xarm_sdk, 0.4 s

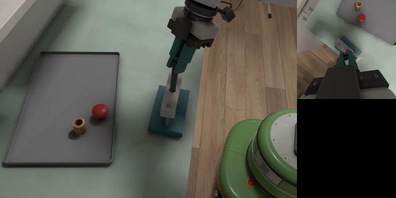R 455 368 181, 18 30 -94, 86 -51 0, 15. Base. Camera 351 860 647, 21 -61 -76, -93 -35 2
arm.set_servo_cartesian([455.2, 367.6, 181.4, 179.9, -20.1, 59.3])
arm.set_gripper_position(135)
base.move(0.0, 0.0, 0.0)

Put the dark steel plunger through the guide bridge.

arm.set_servo_cartesian([455.6, 367.1, 174.7, 180.4, -20.4, 59.2])
arm.set_gripper_position(0)
base.move(0.2, 0.0, 0.0)
